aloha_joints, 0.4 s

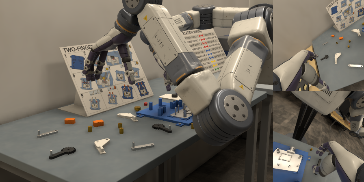R joints 92 4 -99 86 128 -79 -85, 379 94 929, 2 -4 -100, -94 33 -3, 41, tips 15 18 124, 24 75 125, 6 74 125, -10 40 66, -21 39 60. L joints -14 58 57 126 75 -103 8, 356 483 1045, 0 0 -100, -100 0 0, 96, tips 15 12 123, 21 -106 124, 4 -106 125, -13 -107 122, -28 -104 102. Torso joints 663. Base. Camera -206 1212 1233, 54 -81 -24, -83 -55 -2
[-0.237, 1.011, 0.997, 2.198, 1.307, -1.799, 0.140, 1.00, 0.015, 0.012, 0.123, 0.021, -0.106, 0.124, 0.004, -0.106, 0.125, -0.013, -0.107, 0.122, -0.028, -0.104, 0.102, 1.606, 0.073, -1.719, 1.498, 2.237, -1.371, -1.487, 0.43, 0.015, 0.018, 0.124, 0.024, 0.075, 0.125, 0.006, 0.074, 0.125, -0.010, 0.040, 0.066, -0.021, 0.039, 0.060, 0.663, 0.000, 0.000, 0.000]

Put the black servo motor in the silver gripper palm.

[-0.235, 1.013, 0.996, 2.205, 1.308, -1.800, 0.147, 1.00, 0.015, 0.012, 0.123, 0.021, -0.106, 0.124, 0.004, -0.106, 0.125, -0.013, -0.107, 0.122, -0.028, -0.104, 0.102, 1.606, 0.079, -1.719, 1.503, 2.237, -1.370, -1.488, 0.43, 0.015, 0.018, 0.124, 0.023, 0.075, 0.125, 0.006, 0.075, 0.125, -0.010, 0.040, 0.066, -0.021, 0.039, 0.059, 0.663, 0.009, 0.099, -0.134]
